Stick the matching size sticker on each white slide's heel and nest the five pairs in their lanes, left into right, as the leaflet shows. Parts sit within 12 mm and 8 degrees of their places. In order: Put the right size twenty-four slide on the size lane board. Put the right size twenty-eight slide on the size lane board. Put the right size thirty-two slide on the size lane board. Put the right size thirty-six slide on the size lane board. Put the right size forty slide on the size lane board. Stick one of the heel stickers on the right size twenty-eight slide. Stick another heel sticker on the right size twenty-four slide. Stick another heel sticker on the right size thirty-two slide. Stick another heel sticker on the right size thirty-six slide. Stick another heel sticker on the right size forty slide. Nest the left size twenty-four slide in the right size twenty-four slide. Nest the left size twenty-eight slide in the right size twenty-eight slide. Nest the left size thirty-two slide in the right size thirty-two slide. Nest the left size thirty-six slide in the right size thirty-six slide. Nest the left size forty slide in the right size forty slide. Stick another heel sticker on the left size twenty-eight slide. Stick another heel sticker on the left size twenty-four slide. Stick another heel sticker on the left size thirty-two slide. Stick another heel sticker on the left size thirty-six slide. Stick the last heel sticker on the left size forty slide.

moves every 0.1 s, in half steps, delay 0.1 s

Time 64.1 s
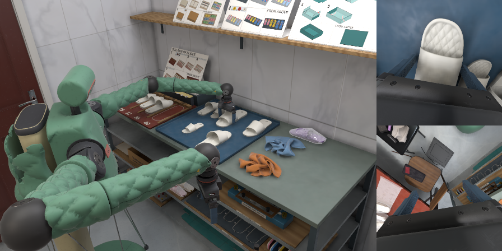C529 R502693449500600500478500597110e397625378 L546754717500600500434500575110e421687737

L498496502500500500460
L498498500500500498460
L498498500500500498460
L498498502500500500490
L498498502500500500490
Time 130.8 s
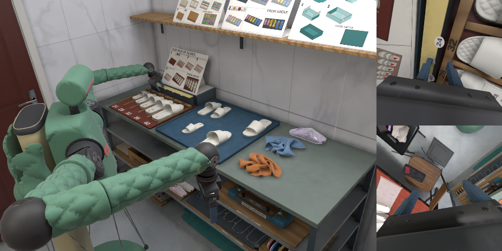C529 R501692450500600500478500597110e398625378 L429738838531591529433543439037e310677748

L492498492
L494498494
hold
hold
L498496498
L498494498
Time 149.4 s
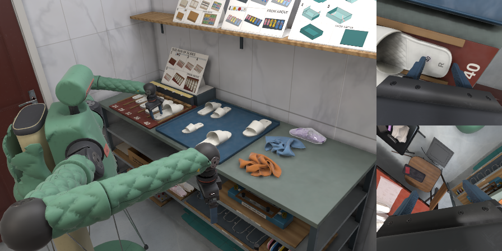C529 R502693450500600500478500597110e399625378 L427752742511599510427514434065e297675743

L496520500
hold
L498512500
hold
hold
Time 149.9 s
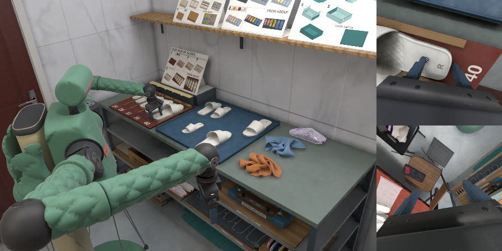C529 R501693449500600500477500597110e399625378 L427753742512599511427517434065e297675743

hold
hold
L498512498498492502500
L500512496498484502500
L502510496496482504500
L502512496496480504500
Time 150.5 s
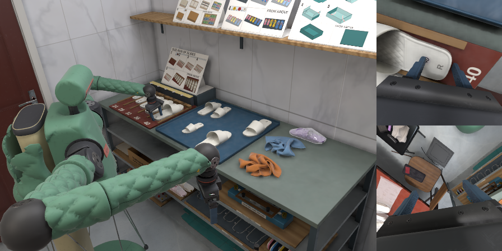C529 R501693449500600500478500597110e399625378 L427753741512598513432517429065e298675743

L502512496496480504500
L500512496496482502500
L500512496496482502500
L500512496496482504500
L502512496496480504500
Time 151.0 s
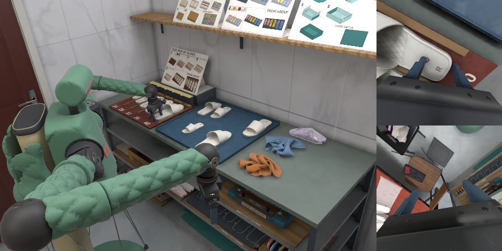C529 R501693449500600500478500597110e399625378 L429753741510598514446517418065e301675744

L502512496496480502500
L500512496496482502500
L500512496496484502500
L498512498496490504500
Le512510505
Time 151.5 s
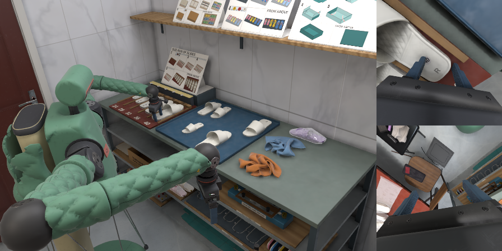C529 R501693449500600500478500597110e399625378 L430753740507598516460518410066e303675745

hold
hold
hold
hold
L498502498
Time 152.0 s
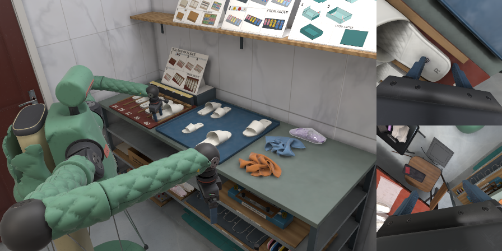C529 R501693449500600500478500597110e399626378 L430753740507598516460517410066e303676745

L496494500496500502500
L496488500496506502500
L494482502496516500500
L492480504498530500500
L492482508500542500500
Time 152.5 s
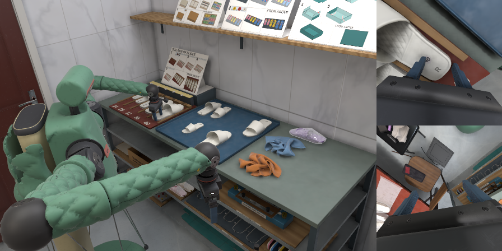C529 R502692450500600500477500597110e398626378 L429751740507599513452515413065e300676744

L494490508500546500500
L493496510500548502500e488504497
L493498514500550500500
L495498514498548500500
L493500510500540500500
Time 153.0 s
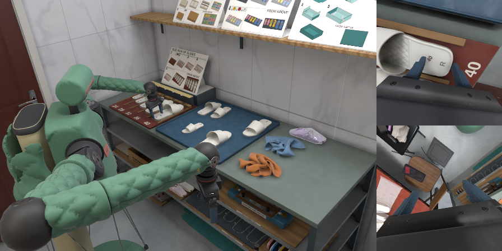C529 R501692450500600500477500597110e399625378 L427750743512599509419515443065e296675742

L496496506500532498500
L496496502500518498500
L498498500
hold
hold
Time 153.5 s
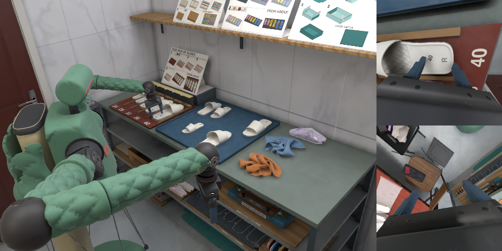C529 R501693450500600500478500597110e399625378 L427750745514599506410515459065e295675741

hold
L487482519500496502473
L475470545498492504500
L462474570496488504500e477502489
L451486589496484506500e477502489
L442492607496482508500e483502491
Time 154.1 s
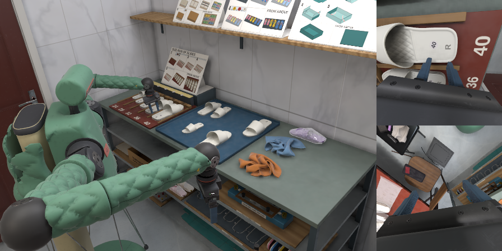C529 R501693450500600500477500597110e398626378 L421746756511599505413512453038e290675739

L437494620495478510500e486494493
L437498620495478510500e494500498
L439500613496480508500
L453504589498484506500
L464514564500488506500
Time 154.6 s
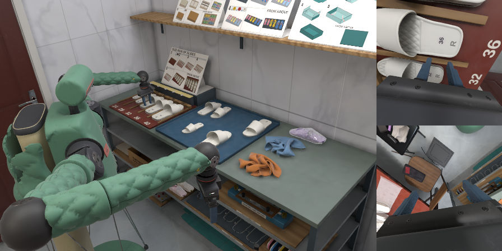C529 R501692450500600500478500597110e399625378 L405745785503600501422503438038e288674738

L478520541500494504500
L484524527500496502500
L491516513
Le504508502
L498496498
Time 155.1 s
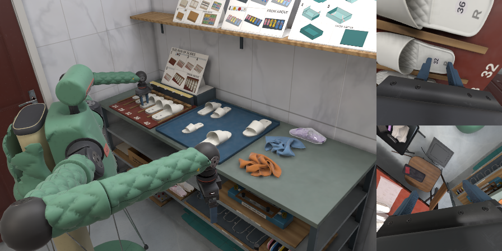C529 R501692450500600500478500597110e399625378 L399751797500600499426500433038e290673739

hold
hold
hold
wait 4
L500494496
hold
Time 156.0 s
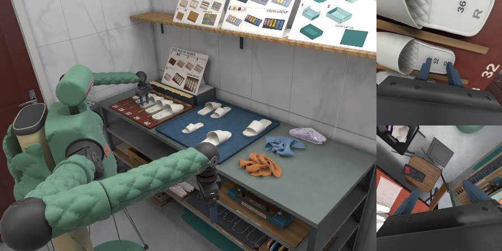C529 R501692450500600500478500597110e399626378 L399751797500600500426500433038e289674739

hold
hold
L487498489498500506500
L477500479493500510500
L481504483
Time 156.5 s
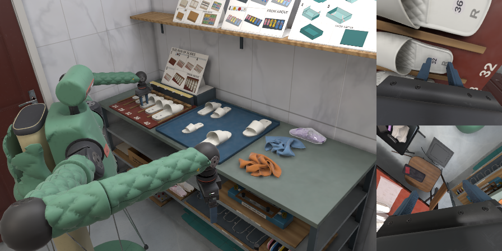C529 R501692450500600500478500597110e399626378 L398751795498600498426497433038e289674739

L492508494498500502500
L498506498500506500500
L498500500500514500500
L498500500500516500500
L498500500500514500500
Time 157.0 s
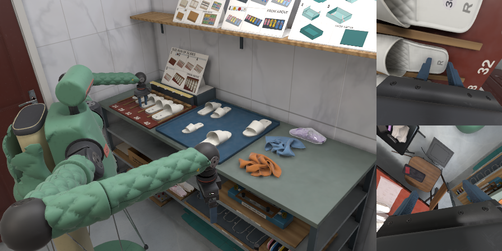C529 R501693450500600500477500597110e399626378 L396752794496600497422495438038e289673738

L498500500498510500500
L498500498
hold
hold
L500494496
L502488498500498500500
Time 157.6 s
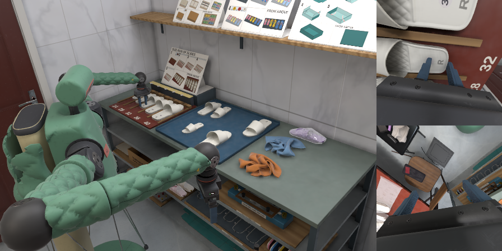C529 R501693450500600500478500597110e399626378 L396752794496600497419495442038e289673738

L512488507504486496500
L521492511506476492500e508508504
L516494507504482494500e508508504
L504496502e504504502
hold
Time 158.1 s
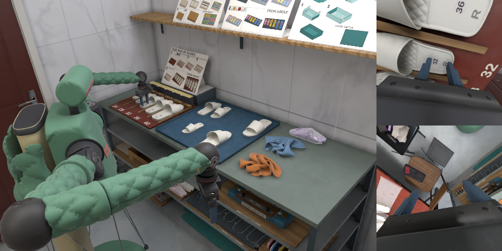C529 R501692450500600500478500597110e399626378 L399751796500600499426499432038e290674739

hold
hold
L498462498
L500426496
L505394490502504500500e496500498
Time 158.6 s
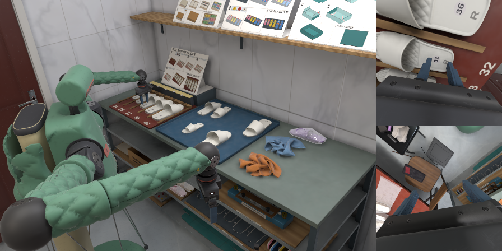C529 R501692450500600500478500597110e399626378 L399744796500600500426500432038e289673738

L515382479500510500540e504504502
L539404450500524500500e521504511
L567434420500538500500e535504518
L582470403500546500500e545506523
L589488393500550500500e553504525
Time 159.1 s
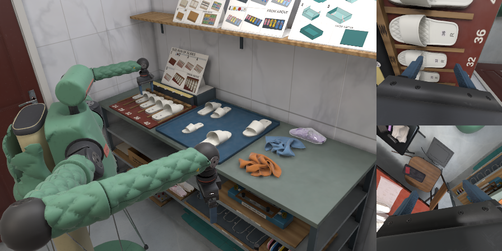C529 R501693450500600500478500597110e399625378 L413723781500600501411500454078e294675741

L586496395500550500500e562506528
L587498393498550500500
L587496393498550500500
L584498395500550500500
L584498395500550500500
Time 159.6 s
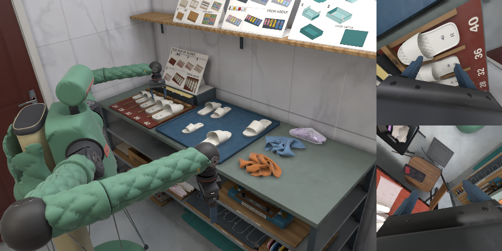C529 R501692450500600500477500597110e398625378 L437723753500600501400500501078e312675748

L586498395498550500500
L586496397498548500500
L586498397500548500500
L587498393500550500500
Re508502500 L584498395498550500500e622508509
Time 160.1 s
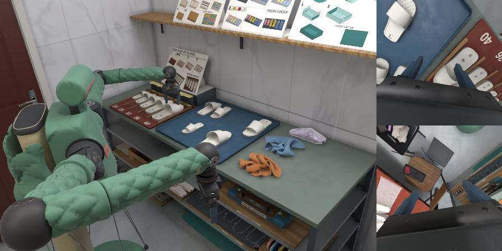C529 R502693450500600500478500597110e398625378 L460723727499600501409499542078e334677754

L587498393498550500500e630506504
L586502399500548498500e630506498
L573534412500544498500
L554564431500534500500
L528572462498518500500
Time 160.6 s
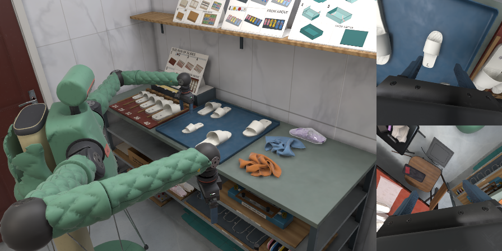C529 R502693450500600500477500597110e398625378 L483730699499600501438499578078e370681754

L509562489498506498500
L498534502
hold
hold
L498498500
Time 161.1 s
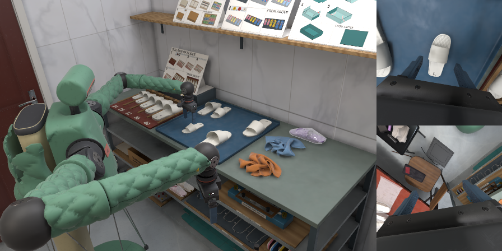C529 R501692450500600500478500597110e398625378 L485739698500600500440500580078e372684754

hold
L498498500
L496498502
hold
hold
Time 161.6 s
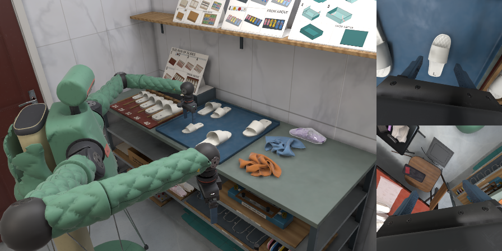C529 R501693450500600500478500597110e398625378 L485739698500600500440500580078e371684754

hold
L498522502
L498546502
L498552500
L500544500500498500500
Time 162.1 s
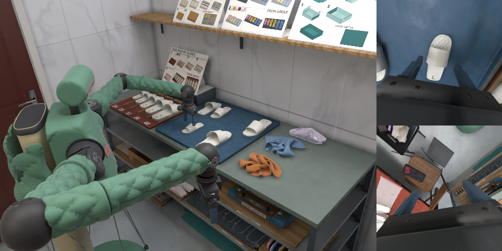C529 R502693450500600500478500597110e398625378 L485746698500600500440500580078e371685754

L498542500
L498534500e508508498
L498520502e510498499
Le508502498
hold
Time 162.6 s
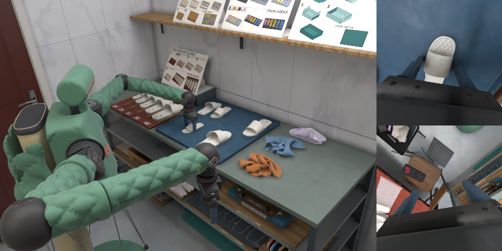C529 R501693450500600500478500597110e398625378 L485755698500600500439500580078e372687754

L498496500500500500496
L498498500
L498498500500500500496
L498498500500500500496
hold
L498498500500500498496
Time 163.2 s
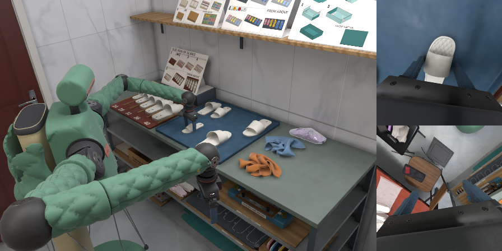C529 R502693450500600500478500597110e398625378 L485755698499600500439500580074e372688754

L498498500500500498496
L498496500500500500496
L498496500500500500496
L498498500500500500496
L498498500500500500496
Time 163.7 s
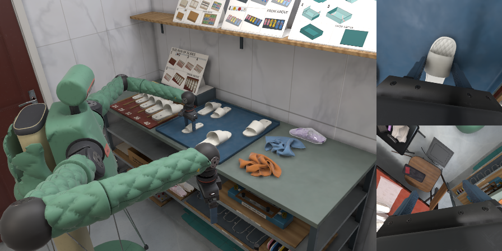C529 R501693450500600500478500597110e398625378 L485755698500600500439500580063e372688754

hold
L498498500500500500496
L498498502500500500505
hold
L498498500
hold
L498494500
L498468500
L498434500
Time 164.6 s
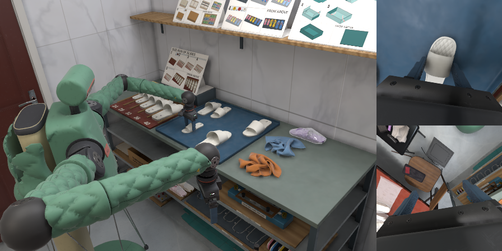C529 R502693450500600500478500597110e398625378 L485753698500600500439500580062e372687754

L498400502
L492382508500496500500e500466502
L472388530500478500500
L449408555500460500500
L429444580500446500500
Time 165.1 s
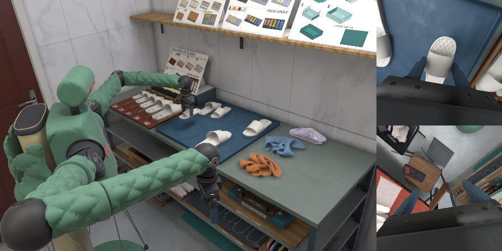C529 R502693449500600500477500597110e398625378 L479725705500600500427500569062e363680755

L416478595500436502500
L412496603500430502500
L414498601500432500500
L412496603500430500500
L414496597500432500500
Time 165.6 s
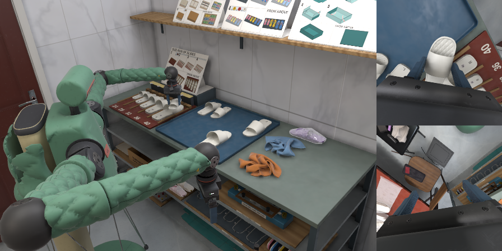C529 R501692450500600500478500597110e398626378 L458722729500600500402500519062e338678754

L412496599502430500500
L412496599502432500500
L412496601502432500500
L412496599500430500500e425498477
L412496599500430500500
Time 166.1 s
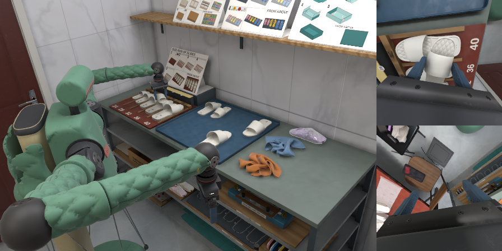C529 R501692450500600500478500597110e398625378 L432722759500600500415500448062e306675746

L414496597502432500500
L414496597502432502500
L414494597502432500500e455500479
L412496597502432500500e457504479
L412494599502432500500
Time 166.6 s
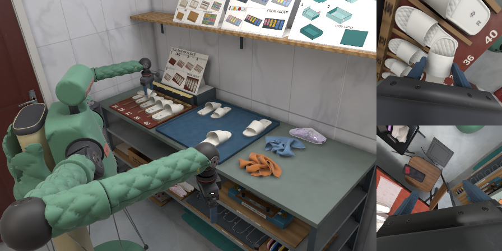C529 R501693450500600500478500597110e399625378 L410722783500600500458500409062e293674741

L412494599502430500500
L412496597502432500500e477496487
L414494595502432500500e485500491
L414494597500430500500e492498496
L414498599502432500500e496498498
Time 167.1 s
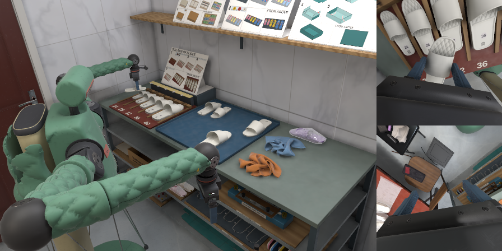C529 R501692450500600500478500597110e399626378 L384722813500600499530499404062e285673736

L420510593502436500500e504500502
L437532578502446500500e513502509
L460558558502462502500e515506509
L484578537502480502500e517506509
L501586520502492500500e523504513
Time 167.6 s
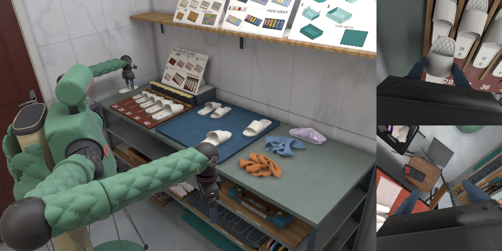C529 R501692450500600500478500597110e399625378 L369731832500600500566500425062e286674737

L506578508e519508511
L506558502e515508509
L504526500
L500508498
hold
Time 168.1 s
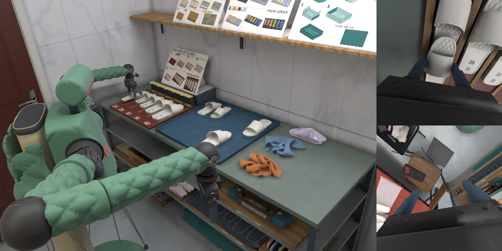C529 R501692450500600500477500597110e399625378 L370748834500600500567500426062e290675739

hold
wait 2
L500496496
L502494496
hold
hold
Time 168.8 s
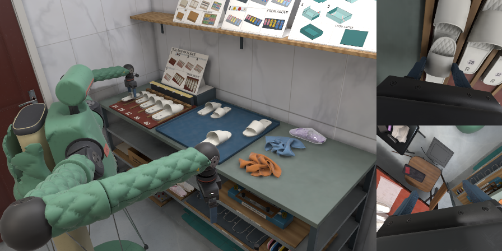C529 R501692450500600500478500597110e399625378 L371748834500600500567500426062e290675739

hold
L510504509
L523510519
L529508522
L527504520
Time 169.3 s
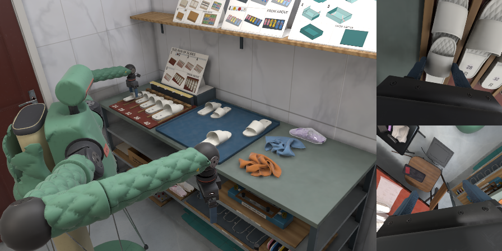C529 R501692450500600500478500597110e399625378 L374749837500600500567500426062e293675741

L519500517
L513500513
L508498506
L502496500500500500510
L498496498500500500509
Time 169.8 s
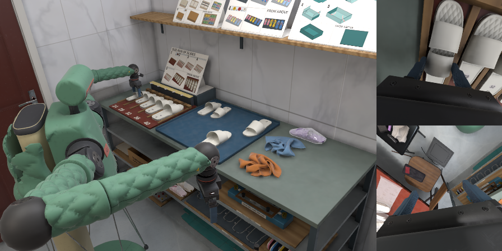C529 R501692450500600500477500597110e398625378 L378751841500600500567500426062e300676744

hold
hold
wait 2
L500464498
L500428498e496502498
L500396496e496502498
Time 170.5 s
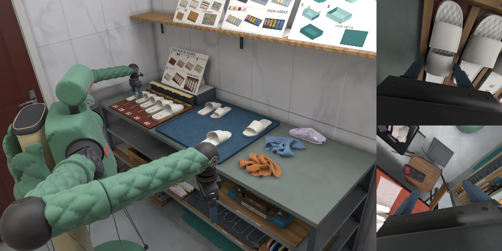C529 R501692450500600500478500597110e398625378 L379746841500600500567500426071e299676744

L505380488500506500518e500496500
L527398456500526500500e496496500
L553438423500546500500e492500498
L579468411500558500500e504500502
L597488412500564500500e521498509
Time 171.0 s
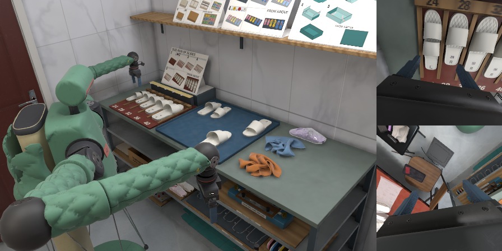C529 R501692450500600500478500597110e399625378 L387723830500600501548501412089e297675742

L611498418498566500500e541506518
L612498429498562500500
L618496431498564500500
L614498431498564500500
L612498431500562500500
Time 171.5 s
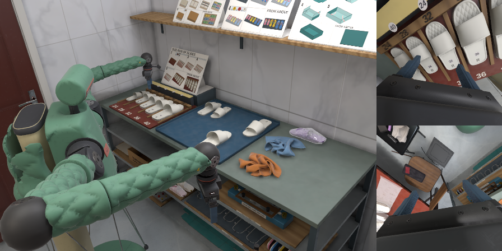C529 R502693450500600500477500597110e399625378 L415723812500600500495500400089e307676747

L616496429500564498500
L616494431500564498500
L614496433500562500500
L612498433500562500500
L614496431498564500500
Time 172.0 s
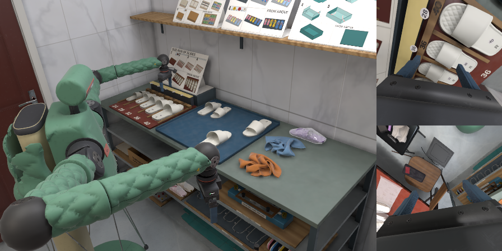C529 R501693450500600500478500597110e398625378 L450723792500600500434500425089e333677753

L614496431500562500500
L612496431500562500500
Re510504501 L614496431500564498500e612502503
L614496433500562498500
L614494431500562500500
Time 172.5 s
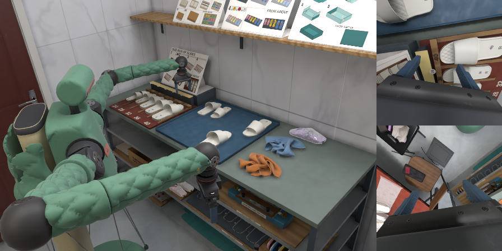C529 R502693450500600500478500597110e398625378 L482723774500600500403500476089e361678755

L612496433500562500500
L614496431500562498500
L614498431500562498500
L614498431500564500500e624496469
L612500433500562500500
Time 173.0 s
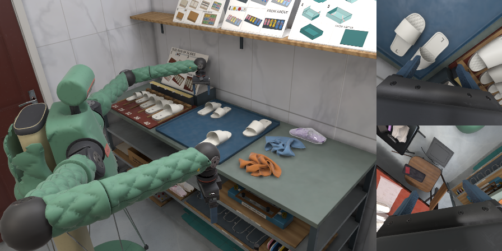C529 R502693450500600500478500597110e397625378 L514723756500600500406500534089e391679750

L602522440500556498500
L583550451500546498500
L548562473502528498500
L515556491
L498532500
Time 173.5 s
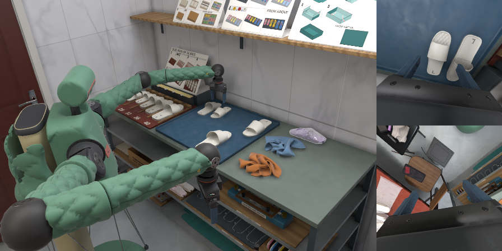C529 R502693450500600500477500597110e397625378 L536734744500600500427499569089e409683743

L496508502498500500500
hold
L498498500
hold
hold
